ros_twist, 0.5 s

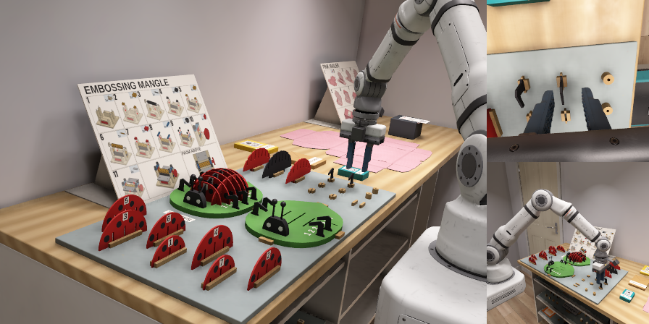R 446 -449 77, 0 0 -100, -100 -1 0, 33. Base. Camera -6 884 459, 50 -82 -28, -83 -54 10

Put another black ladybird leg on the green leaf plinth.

twist: {linear: {x: 0.016, y: 0.001, z: -0.053}, angular: {x: 0.00, y: 0.00, z: 0.00}}
gripper: {position: 0.019}
cmd_vel: {linear: {x: 0.000, y: 0.000}, angular: {z: 0.000}}
